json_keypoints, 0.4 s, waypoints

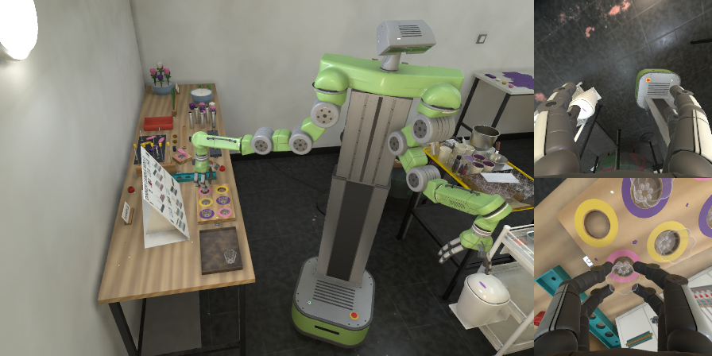R 117 -751 72, 0 0 -100, 100 0 0, 26, tips 19 -20 147, 18 21 147, -18 21 146, -18 -21 146. L 352 394 188, 0 0 -100, 0 -100 0, 126, tips 18 74 147, 18 -74 147, -18 -74 147, -18 74 147. Base. Camera 1355 -56 1122, -78 -23 -58, -31 95 4
{"right": {"points": [117.4, -751.1, 192.2, 94.2, -750.6, 72.3, 139.8, -750.6, 72.1], "thumb": [18.9, -20.2, 147.2], "index": [18.4, 21.5, 146.9], "middle": [-18.4, 21.1, 146.4], "ring": [-18.4, -21.2, 146.5]}, "left": {"points": [352.3, 394.0, 308.3, 352.2, 321.1, 188.2, 352.2, 467.2, 188.4], "thumb": [18.4, 74.0, 146.6], "index": [18.4, -74.1, 146.5], "middle": [-18.4, -74.1, 146.5], "ring": [-18.4, 74.1, 146.5]}, "base": [0.0, 0.0, 0.000]}

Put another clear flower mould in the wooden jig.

{"right": {"points": [117.4, -751.0, 173.2, 101.4, -750.7, 53.3, 132.6, -750.8, 53.2], "thumb": [18.8, -16.8, 146.4], "index": [18.4, 16.6, 145.6], "middle": [-18.4, 18.0, 146.1], "ring": [-18.4, -18.2, 146.6]}, "left": {"points": [352.2, 393.8, 308.4, 352.1, 320.9, 188.4, 352.1, 467.0, 188.5]}, "base": [-0.1, 0.0, 0.000]}
